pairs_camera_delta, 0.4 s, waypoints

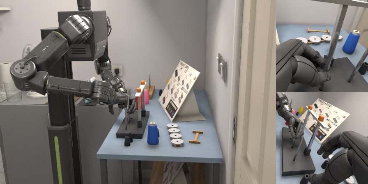R -90 74 1362, -2 74 67, 66 -50 56, 40, tips 13 13 105, 20 65 106, 5 66 105, -8 34 55, -18 33 50. L -47 98 1608, -9 82 -56, -99 0 14, 2, tips 13 -31 105, 20 -45 106, 5 -46 105, -8 -36 48, -18 -35 44. Base. Camera 1449, -3 -97 -25

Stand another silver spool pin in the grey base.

R: position x=+0 y=+0 z=+0 grip=+1 thumb thumb_x=+0 thumb_y=+0 thumb_z=+0 index index_x=+0 index_y=+0 index_z=+0 ring ring_x=+0 ring_y=+0 ring_z=-1 little little_x=+0 little_y=+0 little_z=+0 | L: position x=+0 y=+3 z=+0 grip=-2 thumb thumb_x=+1 thumb_y=-9 thumb_z=-3 index index_x=-1 index_y=+6 index_z=-2 middle middle_x=+0 middle_y=+4 middle_z=-2 ring ring_x=+0 ring_y=+0 ring_z=+0 little little_x=+0 little_y=+0 little_z=+0 | base forward=+0 left=+0 turn_left=+0.0
